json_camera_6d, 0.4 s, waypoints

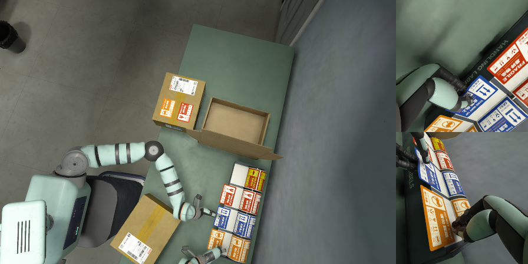R 103 537 1096, 46 22 86, 81 -51 -30, 0, tips 11 35 102, 19 40 105, 3 41 105. L 91 398 1141, 95 31 7, 13 -16 -98, 4, tips 13 -28 104, 17 -45 106, 4 -46 105. Base. Camera 1270, -1 -20 -98
{"right": {"position": [0.103, 0.537, 1.096], "rotation": [-0.373, -0.833, 0.408, 0.808, -0.508, -0.299], "gripper": 0.000, "thumb": [0.011, 0.035, 0.102], "index": [0.019, 0.040, 0.105], "middle": [0.003, 0.041, 0.105]}, "left": {"position": [0.091, 0.398, 1.141], "rotation": [0.289, -0.938, 0.193, 0.129, -0.162, -0.978], "gripper": 0.004, "thumb": [0.013, -0.028, 0.104], "index": [0.017, -0.045, 0.106], "middle": [0.004, -0.046, 0.105]}, "base": [0.000, 0.000, 0.000]}

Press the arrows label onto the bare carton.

{"right": {"position": [0.103, 0.539, 1.103], "rotation": [-0.373, -0.837, 0.400, 0.807, -0.505, -0.304], "gripper": 0.000, "thumb": [0.011, 0.036, 0.102], "index": [0.020, 0.041, 0.105], "middle": [0.004, 0.040, 0.105]}, "left": {"position": [0.092, 0.398, 1.138], "rotation": [0.289, -0.938, 0.191, 0.132, -0.159, -0.978], "gripper": 0.000, "thumb": [0.013, -0.034, 0.104], "index": [0.017, -0.040, 0.105], "middle": [0.004, -0.042, 0.105]}, "base": [0.001, 0.000, 0.000]}
